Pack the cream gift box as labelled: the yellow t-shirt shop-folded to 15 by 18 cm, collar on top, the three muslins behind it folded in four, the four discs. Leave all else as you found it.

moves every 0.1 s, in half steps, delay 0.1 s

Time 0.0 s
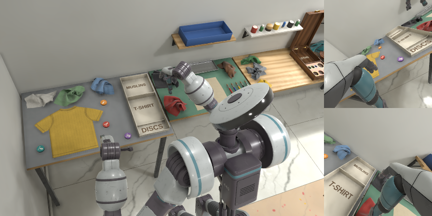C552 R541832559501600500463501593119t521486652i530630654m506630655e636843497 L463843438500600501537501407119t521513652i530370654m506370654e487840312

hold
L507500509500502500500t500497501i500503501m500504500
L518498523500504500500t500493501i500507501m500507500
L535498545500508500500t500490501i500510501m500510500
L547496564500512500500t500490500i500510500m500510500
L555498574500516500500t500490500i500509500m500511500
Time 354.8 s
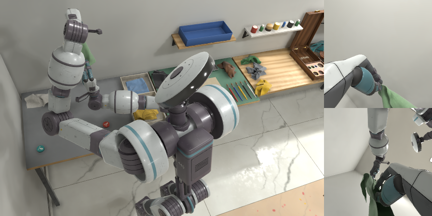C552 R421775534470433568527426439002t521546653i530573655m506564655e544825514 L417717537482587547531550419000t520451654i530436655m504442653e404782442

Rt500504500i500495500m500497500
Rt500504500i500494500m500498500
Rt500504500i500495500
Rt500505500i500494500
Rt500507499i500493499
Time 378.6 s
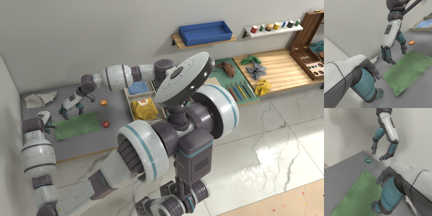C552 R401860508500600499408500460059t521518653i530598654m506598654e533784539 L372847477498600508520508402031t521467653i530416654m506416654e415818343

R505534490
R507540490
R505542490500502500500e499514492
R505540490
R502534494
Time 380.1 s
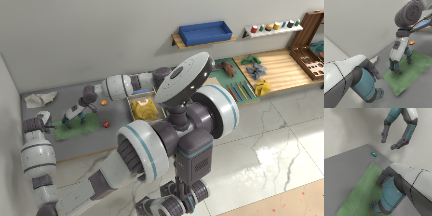C552 R402879505500600500408500461059t521518653i530598654m506598654e532794533 L372847477498600508520508402031t521467653i530416654m506416654e415818343

hold
Rt500503500i500499500m500498500
Rt500506500i500495500m500495500
hold
Ri500496500m500495500
Rt500504500i500496500m500495500
Ri500496500m500495500
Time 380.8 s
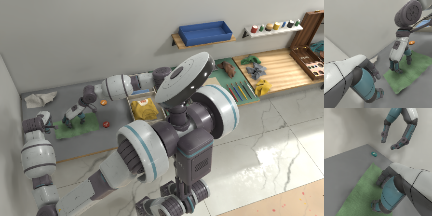C552 R402879505500600500408500461050t521522653i530593654m506592654e532793534 L372847477498600508520508402031t521467653i530416654m506416654e415818343

Rt500504500i500496500m500495500
Rt500504500i500496500m500495500
Rt500504500i500496500m500495500
Rt501504500i500496500m500495500
Rt501505500i500496500m500495500
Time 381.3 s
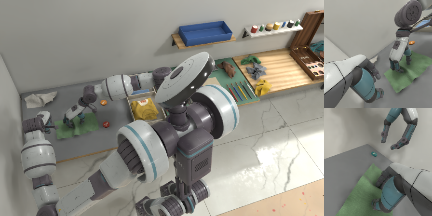C552 R402879505500600500408500461038t521526653i530586654m506583654e532793534 L372847477498600508520508402031t521467653i530416654m506416654e415818343

Ri500496500m500495500
Rt500505500i500496500m500495500
Rt500505500i500496500m500495500
Rt500505500i500496500m500495500
Rt500506500i500496500m500495500
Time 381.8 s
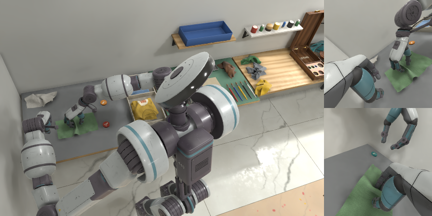C552 R402879505500600500408500461026t521531653i530580654m506576654e532793534 L372847477498600508520508402031t521467653i530416654m506416654e415818343

Rt500506500i500496500m500495500
Rt500506500i500496500m500495500
Rt500506500i500496500m500495500
Rt501507500i500496500m500495500
Rt501507500i500496500m500495500
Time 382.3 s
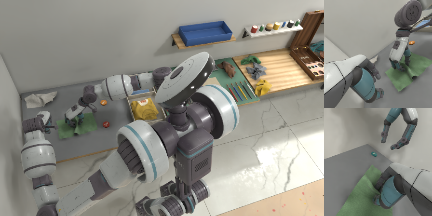C552 R402879505500600500408500461014t521537654i530574654m506569655e532793534 L372847477498600508520508402031t521467653i530416654m506416654e415818343

Rt500507499i500496500m500494499
Rt500507499i500495500m500494499
Rt500507500i500495500m500496500
Ri500495500
Rt500506500i500495500
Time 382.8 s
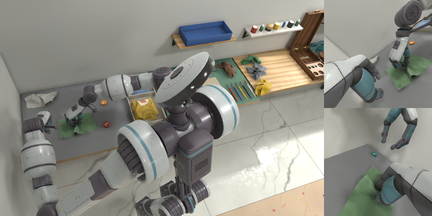C552 R402879505500600500408500461000t521545654i529567655m506562655e532793534 L372847477498600508520508402031t521467653i530416654m506416654e415818343

Rt500508499i500494500
Rt500509499
Rt501511497i500494498m500496498
Rt502524491i499486494m501493496
Rt504535485i499479490m501489494
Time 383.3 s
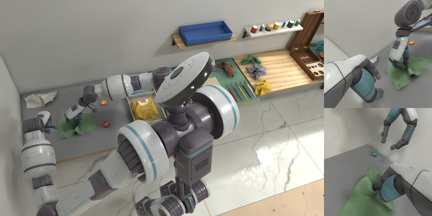C552 R402879505500600500408500461000t521546655i530563655m505561655e532793534 L372847477498600508520508402031t521467653i530416654m506416654e415818343

Rt504539484i499478490m501489494
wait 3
Rt504536484
hold
hold
R500496500
R500484500
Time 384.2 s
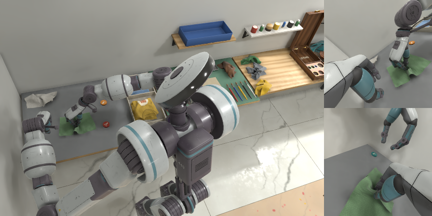C552 R402879505500600500408500461000t521549654i529565655m503560654e532793534 L372847477498600508520508402031t521467653i530416654m506416654e415818343

R500468500
R500456500e503472516
R500450500
R500450500
R500452500
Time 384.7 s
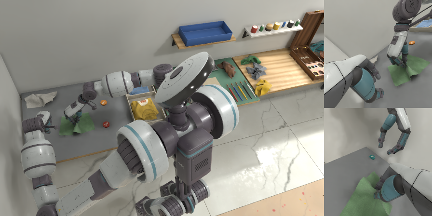C552 R402870505500600500408500461000t521549654i529565655m504559654e533788537 L372847477498600508520509402031t521467653i530416654m506416654e415818343

R500452500
R500452500
R500454500
R500452500e499470514
R502456500
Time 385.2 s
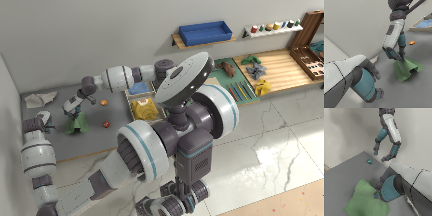C552 R402857505500600500408500461000t521549654i529565655m504559654e534782540 L372847477498600508520509402031t521467653i530416654m506416654e415818343

R500456500
R500456500
R500454498
R502456502
R507456509
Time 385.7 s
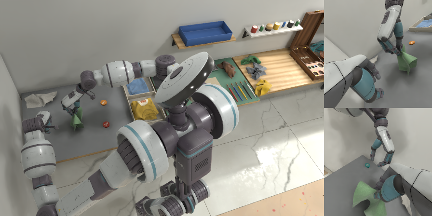C552 R402846505500600500408500461000t521549654i529565655m504559654e534776543 L372847477498600508520509402031t521467653i530416654m506416654e415818343

R515458517e517472517
R526458530
R531460536
R530468532
R522476526
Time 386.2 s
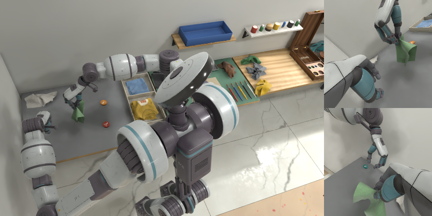C552 R408836511500600500408500461000t521549654i529565655m504559654e541771548 L372847477498600508520509402031t521467653i530416654m506416654e415818343

R511486513
hold
hold
hold
hold
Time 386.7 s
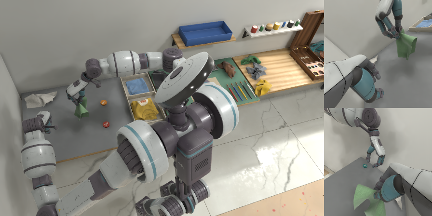C552 R410833513500600500408500461000t521549654i529565655m504559654e543770548 L372847477498600508520508402031t521467653i530416654m506416654e415818343

hold
hold
hold
hold
hold
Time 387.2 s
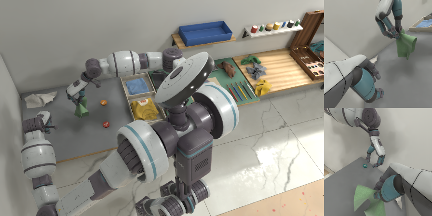C552 R410833513500600500408500461000t521549654i529565655m504559654e543770548 L372847477498600508520508402031t521467653i530416654m506416654e415818343

hold
hold
hold
hold
hold
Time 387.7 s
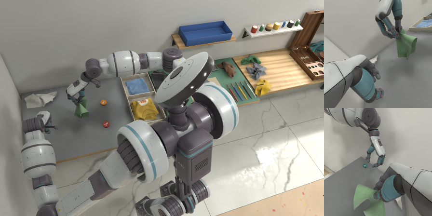C552 R410833513500600500408500461000t521549654i529565655m504559654e543770548 L372847477498600508520508402031t521467653i530416654m506416654e415818343

hold
hold
hold
hold
hold
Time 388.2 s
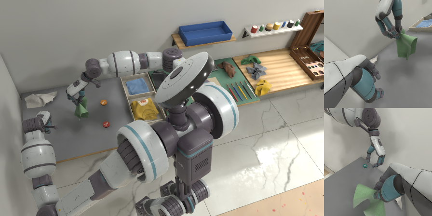C552 R410833513500600500408500461000t521549654i529565655m504559654e543770548 L372847477498600508520508402031t521467653i530416654m506416654e415818343

hold
hold
hold
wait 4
R513500517500502500500
R530500534
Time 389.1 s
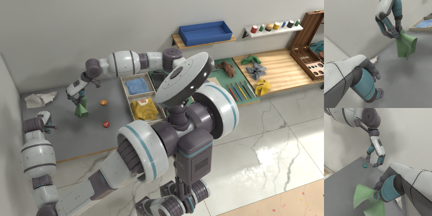C552 R410833513500600500408500461000t521549654i529565655m504559654e543770549 L372847477498600508520508402031t521467653i530416654m506416654e415818343

R550500558500502500500e555494520
R563500573500502500500e567492523
R568500581500504500500e575492522
R571502577e575498518
R569500575e573498515
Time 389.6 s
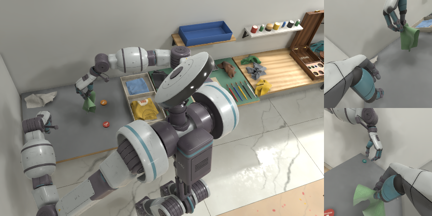C552 R425833531500600500407500464000t521549654i529565655m504559654e560769554 L372847477498600508520509402031t521467653i530416654m506416654e415818343

R569500573500502498500e571498513
R569500573500504498500e569496511
R569500571500504500500e570496509
R571500569500504500500e568496507
R571502565e566498505
